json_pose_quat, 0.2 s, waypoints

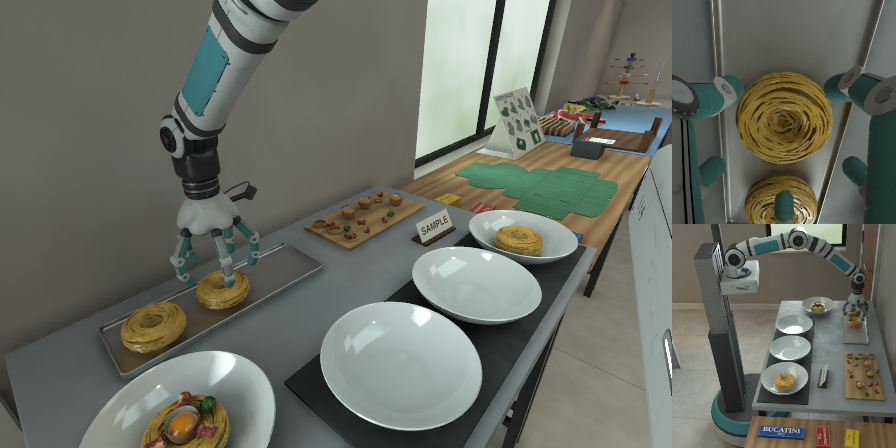R 739 -57 75, 0 -1 -100, -50 87 0, 106, tips 0 -61 147, 57 -19 147, 36 49 146, -36 49 146, -58 -19 147. Base. Camera 223 284 456, 51 -73 -46, -83 -56 -3
{"arm": {"position": [0.739, -0.057, 0.075], "rotation": [0.001, 0.259, -0.966, 0.002], "gripper": 0.106, "thumb": [0.000, -0.061, 0.147], "index": [0.057, -0.019, 0.147], "middle": [0.036, 0.049, 0.146], "ring": [-0.036, 0.049, 0.146], "little": [-0.058, -0.019, 0.147]}, "base": [0.000, 0.000, 0.000]}

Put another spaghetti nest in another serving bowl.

{"arm": {"position": [0.740, -0.056, 0.059], "thumb": [0.000, -0.060, 0.147], "index": [0.058, -0.019, 0.147], "middle": [0.036, 0.050, 0.146], "ring": [-0.036, 0.049, 0.147], "little": [-0.059, -0.019, 0.146]}}
